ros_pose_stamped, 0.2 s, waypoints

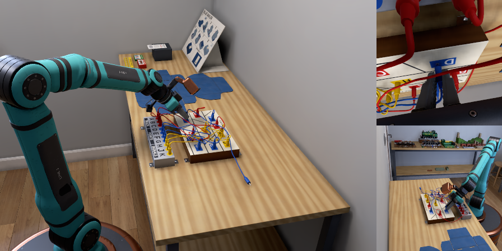R 586 221 871, 65 -7 -76, 10 99 0, 11. Camera 20 -981 1604, 37 78 -51, 90 -43 1
pose: {position: {x: 0.5857, y: 0.2207, z: 0.8706}, orientation: {x: 0.049, y: 0.937, z: -0.018, w: 0.347}}
gripper: {position: 0.0109}

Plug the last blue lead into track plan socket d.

pose: {position: {x: 0.5851, y: 0.2206, z: 0.8576}, orientation: {x: 0.049, y: 0.939, z: -0.019, w: 0.341}}
gripper: {position: 0.0000}
